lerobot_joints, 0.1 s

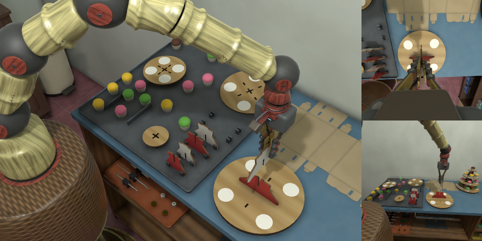R joints 47 31 20 75 0 54 -48, 490 -500 990, -1 0 -100, 1 -100 0, 4. Torso joints 248. Base. Camera -144 -846 1899, 45 50 -74, 68 -73 -7
{"j1.pos": 47.3, "j2.pos": 30.8, "j3.pos": 20.0, "j4.pos": 75.1, "j5.pos": -0.4, "j6.pos": 53.9, "j7.pos": -47.6, "grip.pos": 3, "t1.pos": 247.8, "forward.pos": 0.0, "left.pos": 0.0, "turn_left.pos": 0.0}

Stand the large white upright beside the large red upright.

{"j1.pos": 47.4, "j2.pos": 31.1, "j3.pos": 20.2, "j4.pos": 75.0, "j5.pos": -0.4, "j6.pos": 53.5, "j7.pos": -47.6, "grip.pos": 0, "t1.pos": 247.8, "forward.pos": 0.1, "left.pos": 0.0, "turn_left.pos": 0.0}
